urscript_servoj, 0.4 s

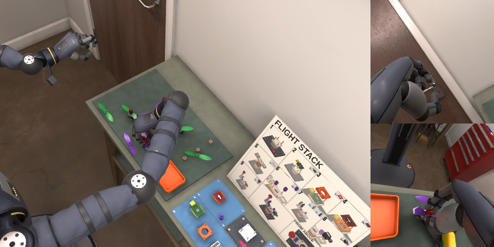R joints 89 12 -89 46 125 -103 -108, 568 -67 63, 0 1 -100, -84 55 1, 5, tips 15 35 124, 24 56 125, 6 55 125, -10 43 56, -22 41 51. L joints 113 73 -121 126 -12 -45 107, 599 272 209, 80 -10 -59, -58 7 -81, 11, tips 17 -28 107, 18 -65 107, 6 -44 74, -10 -40 66, -21 -39 60. Torso joints 612. Camera 176 -637 1246, 39 38 -84, 76 -64 6
servoj([1.5577, 0.2083, -1.5593, 0.8086, 2.1768, -1.7975, -1.8934]) # right
rq_move(242) # right
set_thumb([0.015, 0.035, 0.124]) # right
set_index([0.024, 0.056, 0.125]) # right
set_middle([0.006, 0.055, 0.125]) # right
set_ring([-0.010, 0.043, 0.056]) # right
set_little([-0.022, 0.041, 0.051]) # right
servoj([1.9800, 1.2812, -2.1152, 2.1997, -0.2168, -0.7881, 1.8604]) # left
rq_move(226) # left
set_thumb([0.017, -0.028, 0.107]) # left
set_index([0.018, -0.065, 0.107]) # left
set_middle([0.006, -0.044, 0.074]) # left
set_ring([-0.010, -0.040, 0.066]) # left
set_little([-0.021, -0.039, 0.060]) # left
set_torso([0.612])

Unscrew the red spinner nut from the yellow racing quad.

servoj([1.5627, 0.1905, -1.5648, 0.7879, 2.1630, -1.8219, -1.9222]) # right
rq_move(255) # right
set_thumb([0.014, 0.040, 0.122]) # right
set_index([0.023, 0.052, 0.124]) # right
set_middle([0.006, 0.051, 0.123]) # right
set_ring([-0.010, 0.044, 0.056]) # right
set_little([-0.021, 0.041, 0.052]) # right
servoj([1.9804, 1.2812, -2.1153, 2.1992, -0.2172, -0.7867, 1.8598]) # left
rq_move(225) # left
set_index([0.017, -0.065, 0.107]) # left
set_little([-0.021, -0.040, 0.059]) # left
